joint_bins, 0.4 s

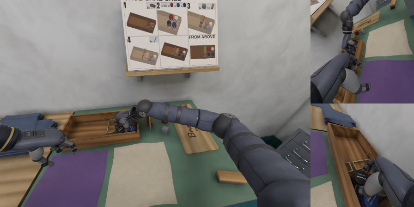R joints 72 21 -79 89 64 -48 30, 574 78 843, -4 25 -97, 73 67 14, 25, tips 15 18 124, 15 72 125, 7 45 62, -10 43 56, -22 41 51. L joints 67 82 -57 128 104 -64 -16, 400 246 944, 0 0 -100, -50 87 0, 31, tips 15 -15 124, 15 -78 125, 6 -44 74, -9 -41 66, -21 -39 59. Torso joints 596. Base. Head -11 37. Camera 135 -17 1322, 78 -16 -60, -20 -98 0

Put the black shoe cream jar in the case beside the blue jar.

128 128 128 129 127 128 129 85 128 116 130 127 141 130 128 128 128 128 128 128 128 128 128 128 128 128 128 128 128 128 84 128 128 128 128 128 128 128 128 128 128 128 128 128 128 128 128 128 128 128 128 128
